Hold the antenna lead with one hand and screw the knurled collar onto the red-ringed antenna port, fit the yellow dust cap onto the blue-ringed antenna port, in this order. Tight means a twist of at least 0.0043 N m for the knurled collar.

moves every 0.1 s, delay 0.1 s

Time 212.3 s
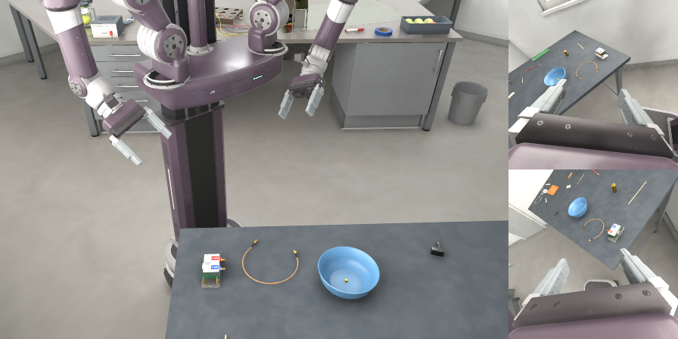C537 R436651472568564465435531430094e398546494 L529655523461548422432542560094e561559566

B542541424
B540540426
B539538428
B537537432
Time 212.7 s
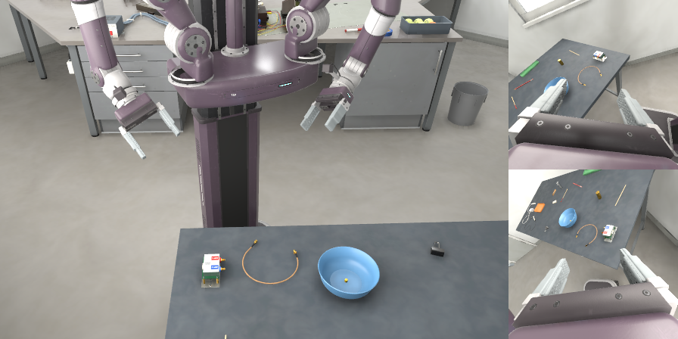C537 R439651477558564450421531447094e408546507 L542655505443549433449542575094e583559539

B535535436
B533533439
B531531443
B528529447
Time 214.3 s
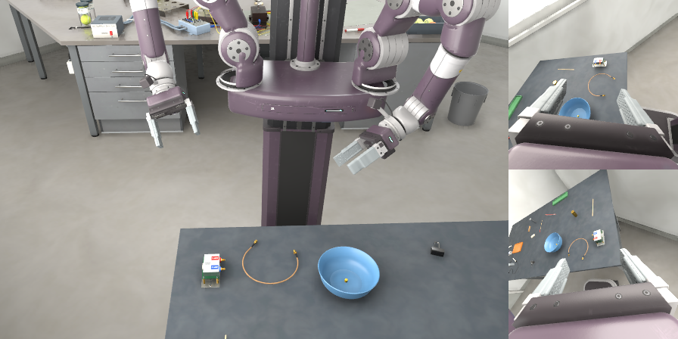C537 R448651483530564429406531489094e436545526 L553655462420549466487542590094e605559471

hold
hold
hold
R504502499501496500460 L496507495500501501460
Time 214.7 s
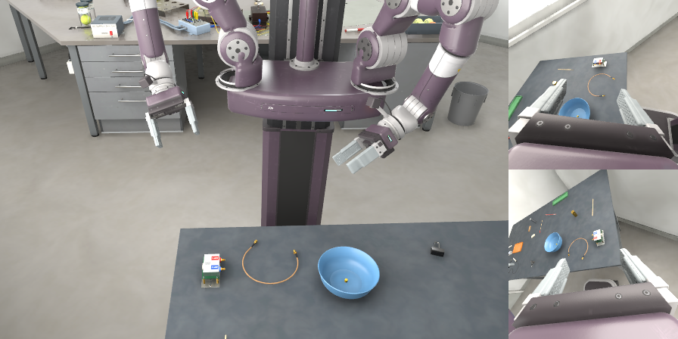C537 R448651484530564429406531488094e436545526 L552655463420549466487542590094e605559471

R507504498503492499460 L491514489500502501460
R510507497505488498460 L486521481501502501460
R512509497506485498469 L481527476501503502466
R512509496506483499500 L479529474501503502500
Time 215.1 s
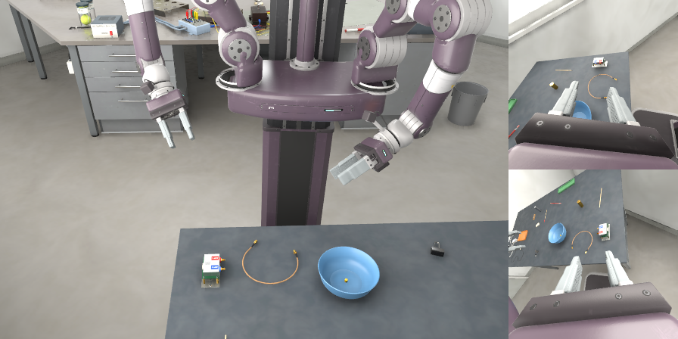C537 R451654483541567438409534477030e435546521 L547663456418547469489541590039e601565465

R513508496506483499500 L480529474501503502500
R513507498506483500500 L481529476500503502500
R513507499506483501500 L482530477500503502500
R512507498506483501500 L483532477500503501500
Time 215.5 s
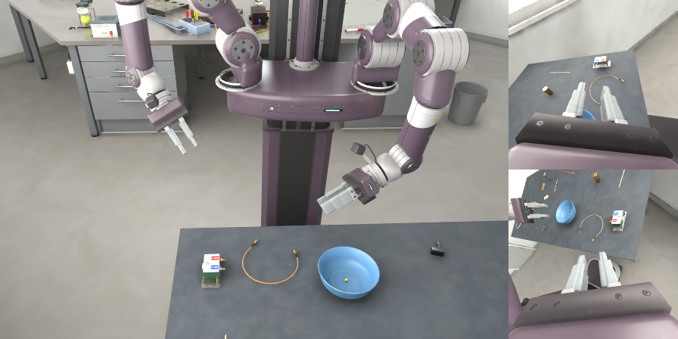C537 R457658481555572458418537457024e434548511 L538676444414545474493540591030e591580455

R512507498506483502500 L484532479500502501500
R512506498506483502500 L488526484500501501500
R512506498505483502500 L492519490500501500500
R512506499505483503500 L497510495500500500500
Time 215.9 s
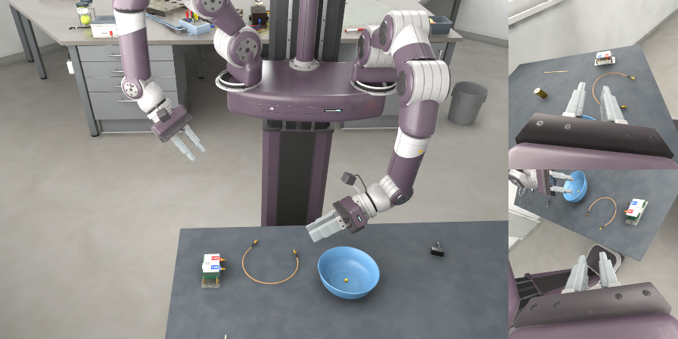C537 R462661480561577481431540440024e437549500 L532689436412543478496539592030e584594450

R511506498504483504500
R510505498503483504500
R510505498504483504500 L501500501
R510506497503483505500
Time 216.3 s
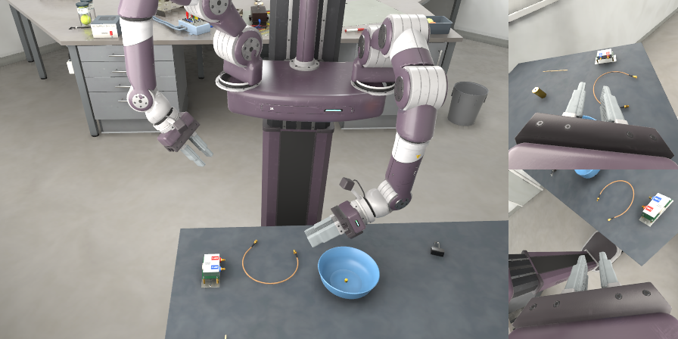C537 R467664479559581502446540426024e443550489 L532691435412543478496539592030e583597449

R510506496502483505500
R510506496502483505500
R509506497501483505500
R509506497500483505500
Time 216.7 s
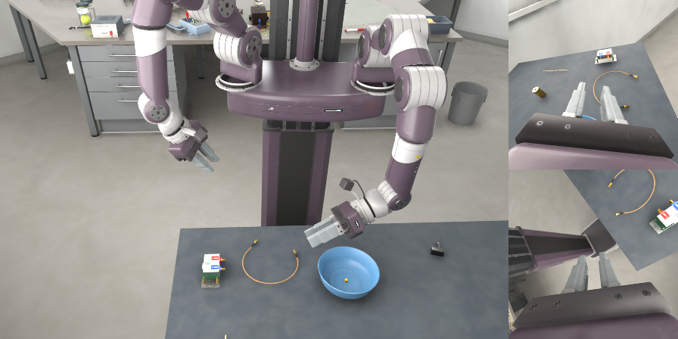C537 R471667477550585518462540417024e451551480 L531691435413543478496539592030e583597449

R509506496499483505500
R509507495499483505500
R509507495499483505500
R509508495498483505500
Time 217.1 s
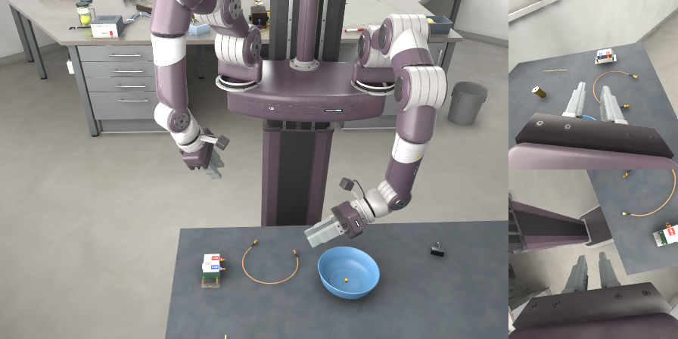C537 R475671474535589530485537408024e460552473 L532691435413543478496539592030e583597449

R509508494497483505500
R509508494496483504500
R509509494496482504500
R509510492494483504500
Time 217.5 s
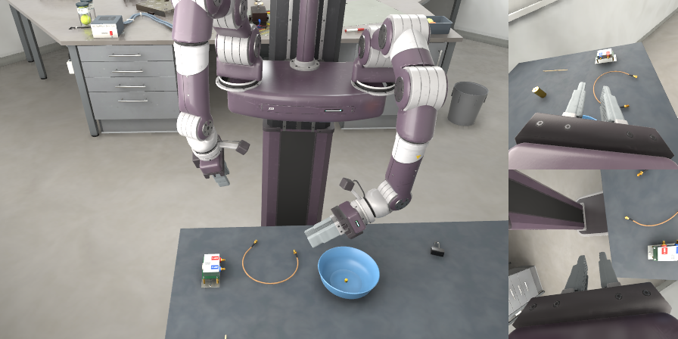C537 R479674472522592534505533406024e470554467 L532691435413543478496539592030e583597449

R510511491491485504500
R510513491489487504500
R510514490488488504500
R511514489487488504500
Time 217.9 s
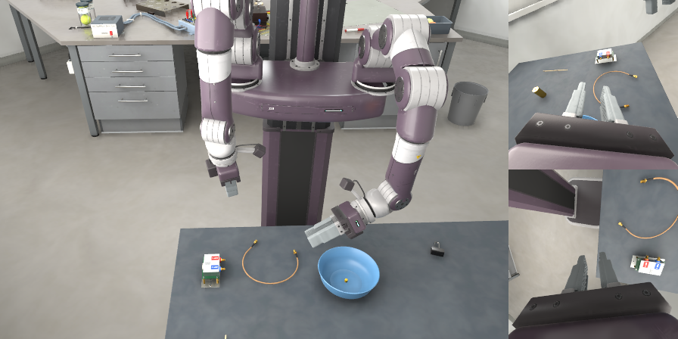C537 R483680468509596526526523406024e479556464 L532691435413543478496539592030e583597449

R511514490486488504500
R511516489486488503500
R510516489488488502500
R510516492491487502500
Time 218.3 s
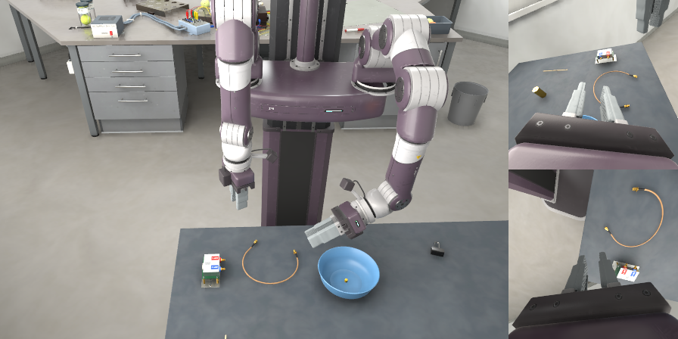C537 R489688462500600505545504411024e488561465 L532691435412543478496539592030e583597449

R510516493494484502500
R510517492496483501500
R510518491497483501500e511519498 Le500500499
R510519493498482502500e513520492
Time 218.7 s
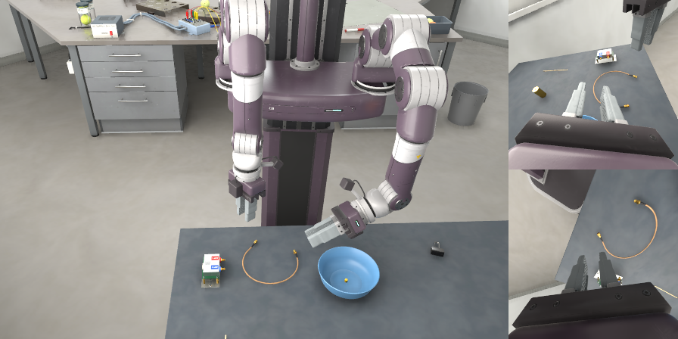C537 R494697459498600496566499425024e494569467 L532691435413543478496539592030e583597449

R509518494499482503500e513519488
R507516495499485502500
R505512496499490501500
R503505498499495501500
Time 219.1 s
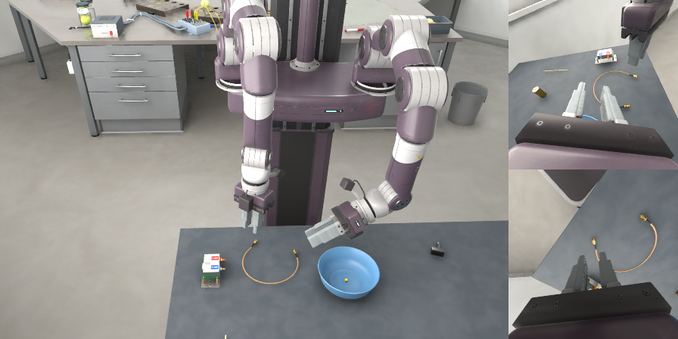C537 R498704456495600494581500441024e500577463 L532691435413543478496539592030e583597449

hold
hold
R500500501
hold
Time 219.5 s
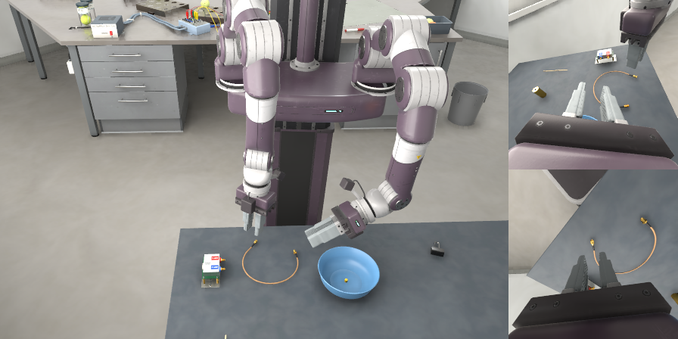C537 R498705456495600493584501445024e501579462 L532691435412543478496539592030e583597449

hold
hold
R499498502 L500498501
hold
hold
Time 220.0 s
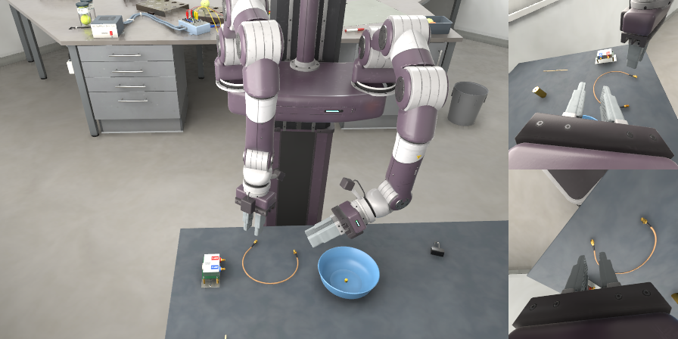C537 R498705456495600493584501445024e501579463 L532691435412543478496539592030e583597449

hold
R501511502500500500497
R502522502
R502525502
R501523502499501500500
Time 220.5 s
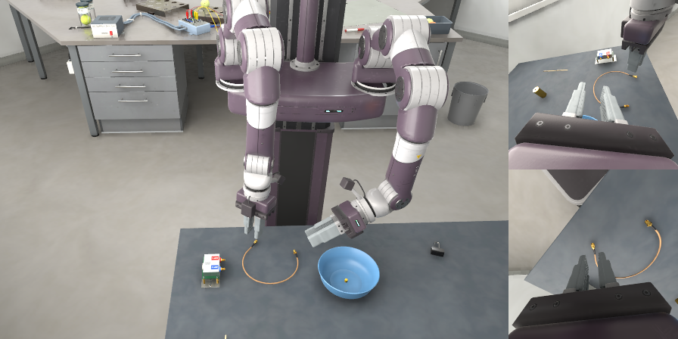C537 R499711456495600494584501445021e501584462 L532691435413543478496539592030e583597449

R500516501
R500508501
R500505501
R500504501
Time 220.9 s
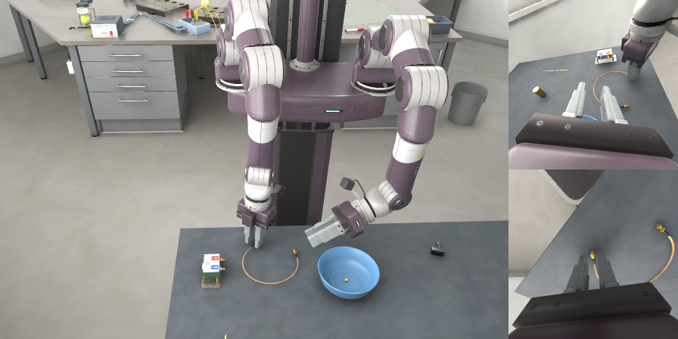C537 R499718456495600493583501444021e502592461 L532691435413543478496539592030e583597449

R499502501
hold
hold
hold
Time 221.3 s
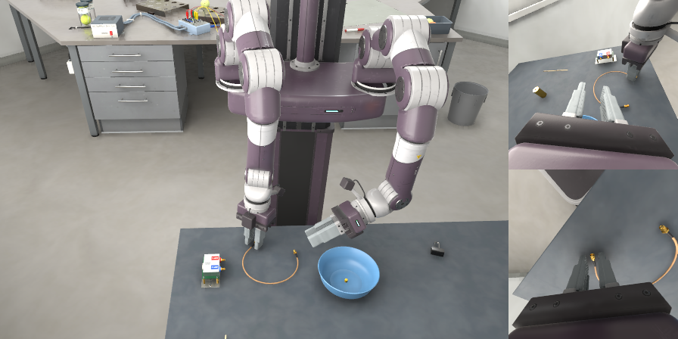C537 R499720456495600493583501444021e502593461 L532691435412543478496539592030e583597449

R500500501
R500501501
R500501501
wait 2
R500500500
R500500500500500500497
hold
R500500500500500500497
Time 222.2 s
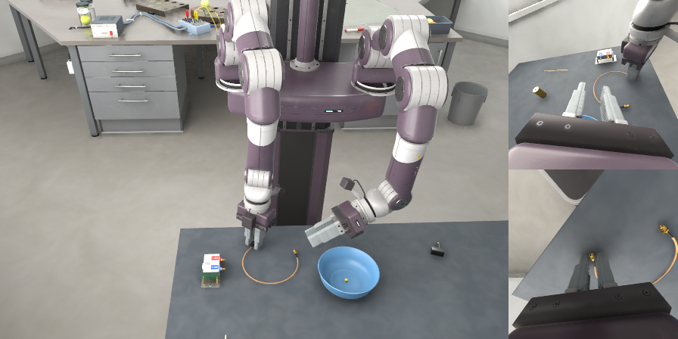C537 R499720456495600493583500444018e502593461 L532691435412543478496539592030e583597449

hold
R500500501500500500497
hold
R500500501500500500497
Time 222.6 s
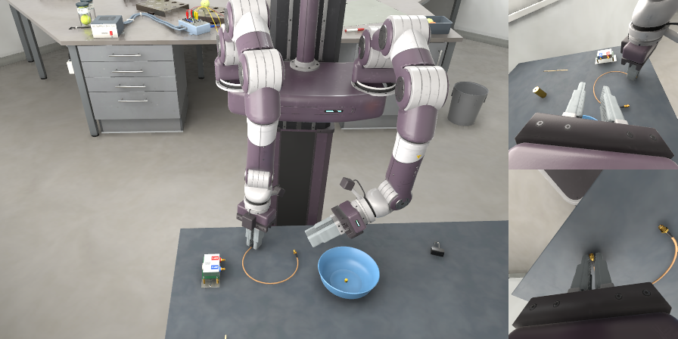C537 R499720456495600493583500444012e502593461 L532691435412543478496539592030e583597449

hold
R500500501500500500497
hold
hold
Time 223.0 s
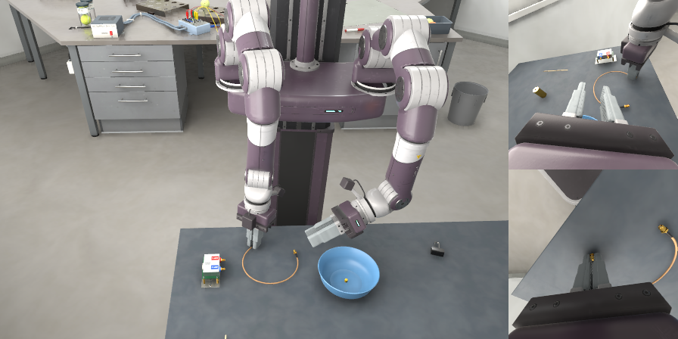C537 R499720456495600493583500444007e502593461 L532691435412543478496539592030e583597449

hold
R500496501499496500500
R500492501499492501500
R500488500499488502500
R501486499498484502500
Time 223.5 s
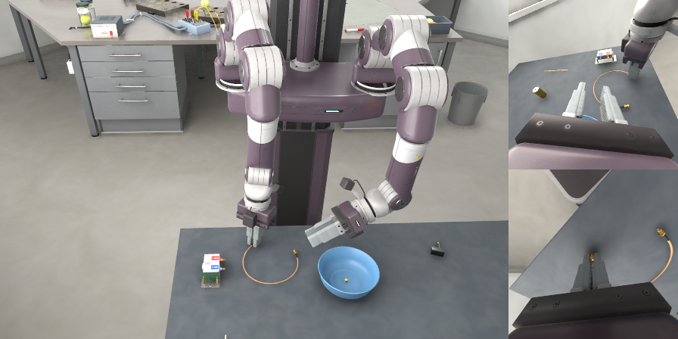C537 R499718456495600492588501452007e502592461 L532691435412543478496539592030e583597449

R500488498498483502500
R498491496499483502500
R497494495499483502500
R497495495498483502500
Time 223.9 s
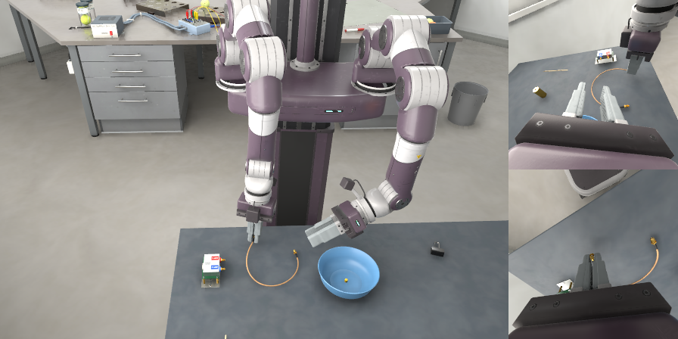C537 R499713455494599488596502473007e502587461 L532691435412543478496539592030e583597449

R496496494498484502500
R496497494499483502500
R496498495499483502500
R496498494498484502500
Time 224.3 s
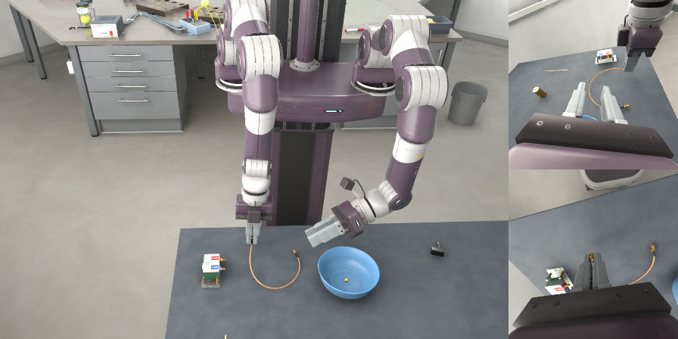C537 R497712451495599484600506502007e501586460 L532691435412543478496539592030e583597449

R495499493498483502500
R495499493498483502500
R496499493498484502500
R496499494498483502500 L499500501500500500504
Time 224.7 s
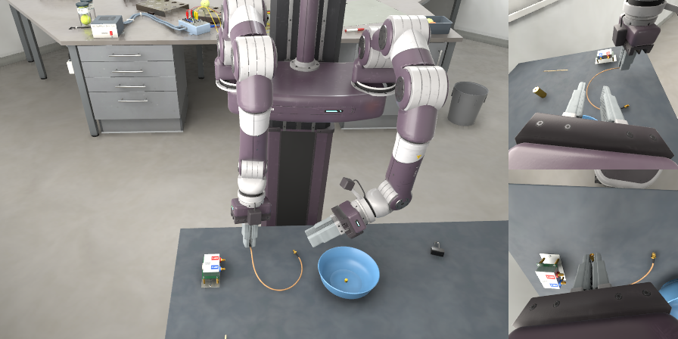C537 R495711448497598480596509528007e498586459 L532691435413543478496539592030e583597449

R496499494499483501500 L495502502499501498500
R495499494499483501500 L491505502499502496500
R495499493498483502500 L486508502498502495500
R495499493498483502500 L481511502497503493500
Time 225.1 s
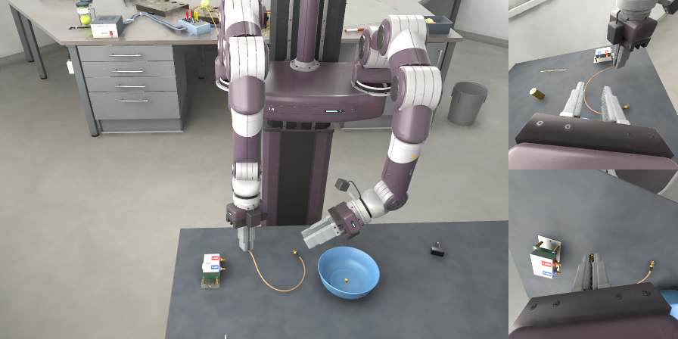C537 R494711445500597478585512552007e494586459 L529693435414546479499540592034e581597449

R495500493498483502500 L480512502497504492500
R496500493498483502500 L480512502497503492500
R496499493498483502500 L480511502496503492500
R496499494498484502500 L481511502496503492500
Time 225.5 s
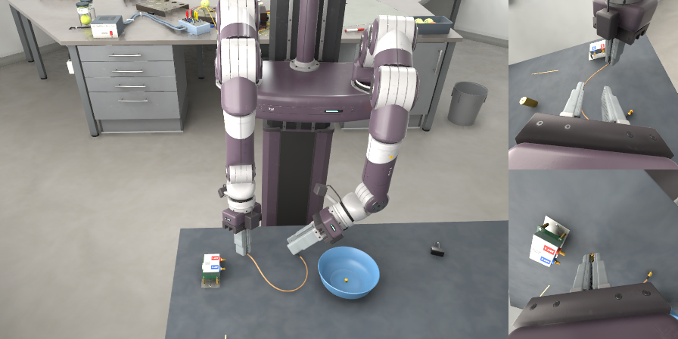C537 R492711441503597475567516572007e490586458 L520699435419555481509544590034e570597450

R496499494498484502500 L482512502497503492500
R496499493499484502500 L482511501497503492500
R497499495499487501500 L485508501498502494500
R498499497499491501500 L490506502498502496500
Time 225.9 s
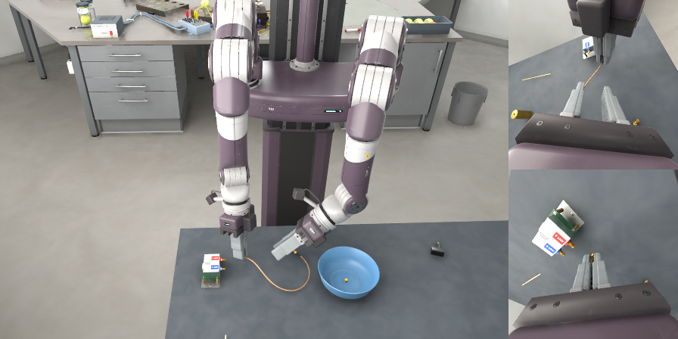C537 R490711438506596474547520586007e487587458 L512704435425564483519546587034e559598452

R499499499499495501500 L495503502
L499500501500500499500
hold
R501499500500500500500
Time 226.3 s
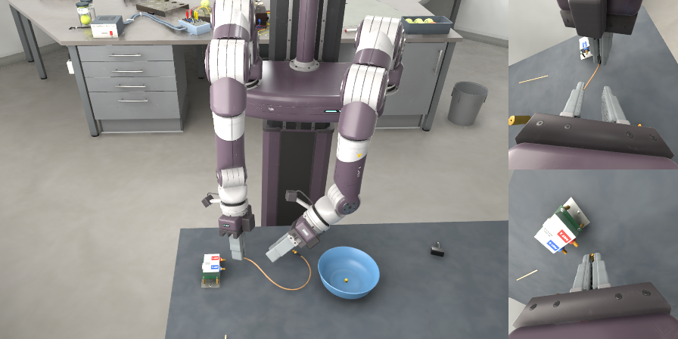C537 R489711437507596474542521589007e485587458 L509705435427566483521546586034e556598453

hold
hold
hold
hold
